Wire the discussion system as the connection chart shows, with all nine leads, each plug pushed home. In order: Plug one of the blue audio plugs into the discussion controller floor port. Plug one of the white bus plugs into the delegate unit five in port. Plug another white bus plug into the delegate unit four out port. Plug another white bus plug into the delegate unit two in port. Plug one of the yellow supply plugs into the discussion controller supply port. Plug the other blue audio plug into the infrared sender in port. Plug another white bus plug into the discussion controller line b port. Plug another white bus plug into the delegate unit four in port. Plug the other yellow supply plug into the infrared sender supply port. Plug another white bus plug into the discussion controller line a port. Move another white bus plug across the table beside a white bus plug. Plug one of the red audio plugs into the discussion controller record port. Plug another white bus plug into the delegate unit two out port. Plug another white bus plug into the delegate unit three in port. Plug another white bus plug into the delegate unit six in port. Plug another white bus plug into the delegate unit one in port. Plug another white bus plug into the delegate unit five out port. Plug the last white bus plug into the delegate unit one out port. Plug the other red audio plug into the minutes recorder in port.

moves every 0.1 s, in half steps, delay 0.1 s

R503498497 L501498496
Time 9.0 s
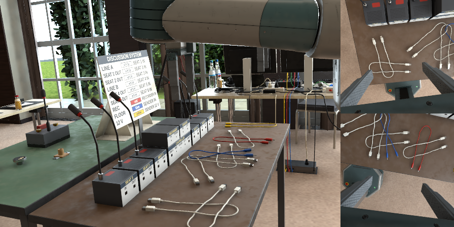C512 R597541612500600500537500593128e676440611 L511546521500600500537500593128e498489437

R503492497 L501494496
R501482496e494484503 L500482497e500486503
R500464497e494466503 L501464499e500468503
R501446496e494452503 L501446499e500452503
R503432497e497446500 L503434497e501442504
R503434497e497446500 L501436496e500444503
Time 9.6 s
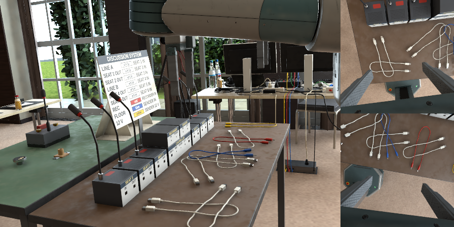C512 R597536612500600500537500593128e676435611 L511541521500600500537500593128e498485437

R503438497e496446501 L501438496e500446503
R500444497e494446503 L501444496e500446503
R500446497e493448504 L501446499e500448503
R500446497e493448504 L503446497e500448503
R501448496e493448504 L503448497e500450503
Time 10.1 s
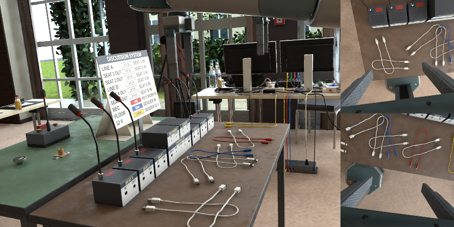C512 R597523612500600500537500593128e676424610 L511529521500600500537500593128e498473437

R503456497e490450507 L501456496e499456501
Le499472501
hold
R501496496
hold
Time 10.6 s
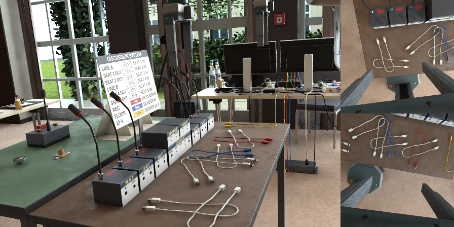C512 R597516612500600500537500593128e676415611 L511522520500600500537500593128e498465437

hold
L503496497
hold
L511500500504498496500
L526506505513492484500
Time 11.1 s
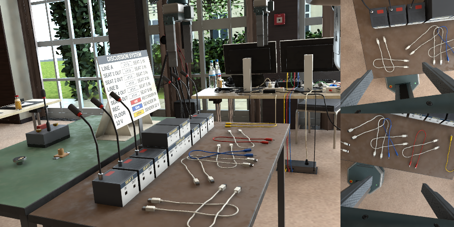C512 R597516612500600500537500593128e676415611 L511521521500600500537500593128e498465437

L545510514525482469500
L567508523536470451500
L584496529544458434500
R501496496 L590474534550448420500
L582448533551442410500
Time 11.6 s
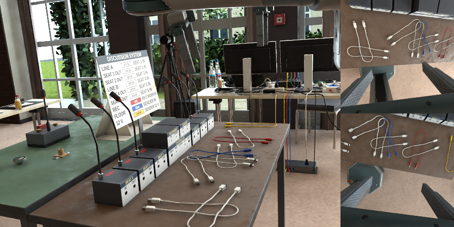C512 R597516612500600500537500593128e676415611 L523523525527593523515472595128e496476429

L563422528550436406500
L537402519546434402500e520612385
L506388508543432399500
L476382496538430398500
L446380481534430396500
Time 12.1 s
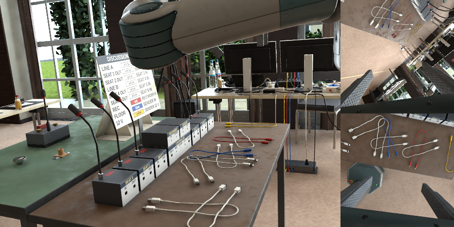C512 R597516612500600500537500593128e676415611 L532506531554548569447456572128e498499406

L418384464533430395500
L393394446531432396500
L372410428530432398500
L356428413528432396500
L346448394527430398500
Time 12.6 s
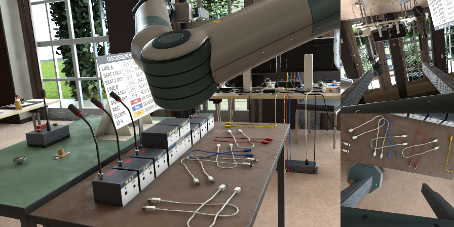C512 R597516612500600500537500593128e676415611 L512484522527498596404504527128e508512380

L340472377527430401500
L339494359527430404500
L343518343526430405500
L354538335523430411500
L375556333519432418500
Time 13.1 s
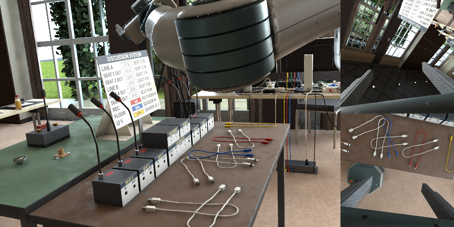C512 R597516612500600500537500593128e676415611 L479481495469481593427567489128e521503353

L402562346515440431500
L431556371511452446500
L456542407508464463500
L478524448
L491510477501490490500
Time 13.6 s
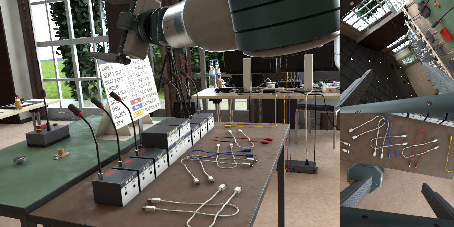C512 R597516612500600500537500593128e676415611 L462492468432494573468592477128e533493338

hold
hold
hold
L491510486508494486500
L477526472519484469500
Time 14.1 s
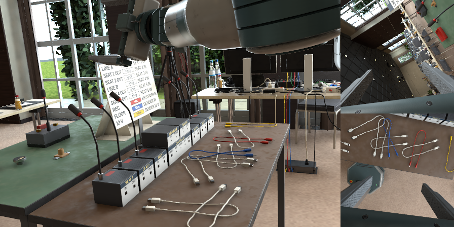C512 R597516612500600500537500593128e676415611 L461493467430496571472593477128e534493337

L463550452532472444500
L458574440542462426500
L464606423548452407500
L478630414550444398500
L502650407548436393500
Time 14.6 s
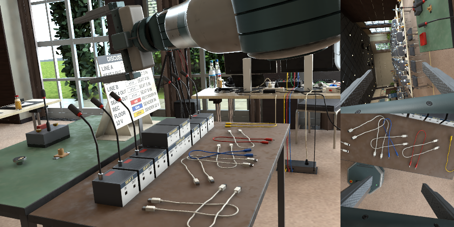C512 R597516612500600500537500593128e676415611 L453507455418517555521598502128e534494337

L529660408544432392500e494498506
L560662410538428392500
L589658414531426394500
L619648418523426396500
L645636420513428398500
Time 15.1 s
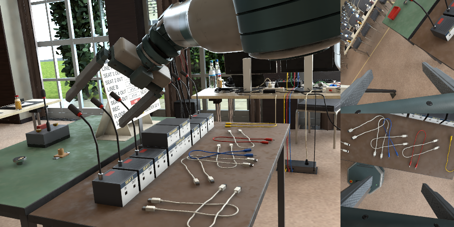C512 R597516612500600500537500593128e676415611 L462540437430566527569551552128e534494337

L667614423503428400500
L684592426496432401500
L689562433490438410500e496496504
L677538438485446418500e497494500
L649516450484458434500
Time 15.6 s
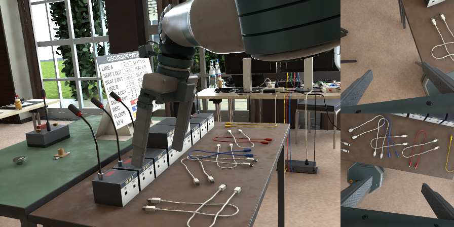C512 R597516612500600500537500593128e676415611 L497562422481598505553506585128e534494337

L614502460485470449500
L570496477490484468500
L535496487
L513498496
hold
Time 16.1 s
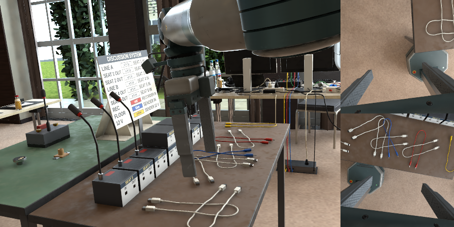C512 R597516612500600500537500593128e676415611 L515563415509600497538500593128e535493337

hold
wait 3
L504498499
hold
hold
hold
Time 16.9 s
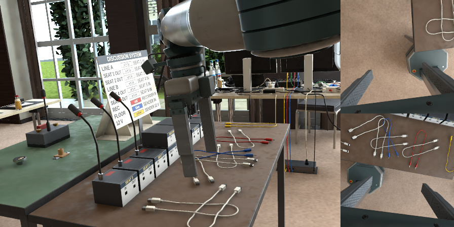C512 R597516612500600500537500593128e676415611 L516563415510599496538500592128e534494337

hold
R500500497499502501500
R499500493497504503500
R493502487494510506500
R487504479489516509500e501506504
R480506469483522512500e503510506
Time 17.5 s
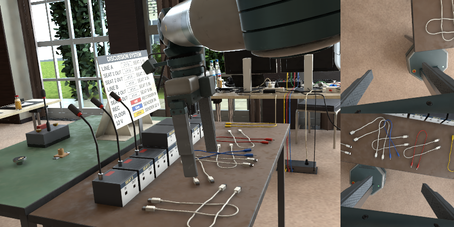C512 R596516611498600498540503592128e676416611 L516563415510599496538500592128e534494337

R473508462480530514500e506514508
R466506455475538517500e509520511
R457504450469544520500e511524514
R448500447463550520500e512528517
R441496446458558520500e513532518
